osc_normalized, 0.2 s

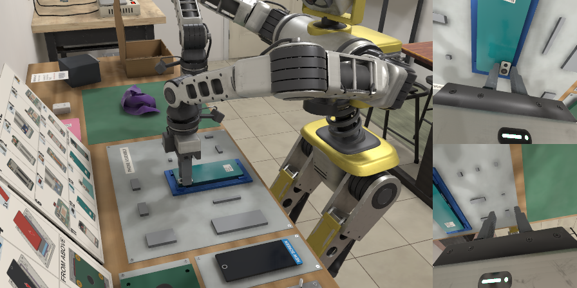R 332 -145 81, 0 0 -100, -9 -100 0, 40. L 434 61 34, 0 0 -100, 10 100 0, 24. Base. Camera 694 853 596, -34 -80 -50, -92 39 0

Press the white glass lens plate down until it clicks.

[0.000, 0.000, 0.000, 0.000, 0.000, 0.000, 0.27, 0.001, 0.000, 0.008, 0.000, 0.000, 0.000, 0.56, 0.000, 0.000, 0.000]
